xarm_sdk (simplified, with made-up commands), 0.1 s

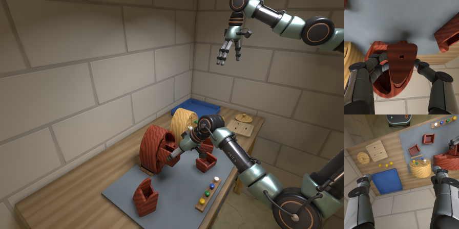R 623 19 1349, 0 0 -100, 0 100 0, 126, tips 0 -75 146, 12 74 147, -12 74 147. L 577 410 1013, 55 20 -81, -21 97 9, 49, tips 0 33 145, 12 -35 146, -12 -31 146. Base. Camera 146 812 1520, 66 -59 -47, -66 -75 1
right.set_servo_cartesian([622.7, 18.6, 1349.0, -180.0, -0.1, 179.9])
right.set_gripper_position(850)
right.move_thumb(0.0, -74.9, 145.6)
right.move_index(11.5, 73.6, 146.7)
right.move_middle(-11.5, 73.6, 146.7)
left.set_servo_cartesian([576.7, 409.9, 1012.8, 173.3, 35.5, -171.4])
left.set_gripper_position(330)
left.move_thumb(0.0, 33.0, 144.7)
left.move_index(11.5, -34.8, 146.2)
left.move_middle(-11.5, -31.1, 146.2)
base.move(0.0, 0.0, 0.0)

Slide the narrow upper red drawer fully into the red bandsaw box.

right.set_servo_cartesian([622.3, 18.9, 1349.4, -180.0, -0.1, 179.9])
left.set_servo_cartesian([582.1, 411.5, 1013.4, 173.3, 35.6, -171.4])
left.set_gripper_position(230)
left.move_thumb(0.0, 8.0, 137.6)
left.move_index(11.5, -13.0, 141.1)
left.move_middle(-11.5, -11.3, 141.2)
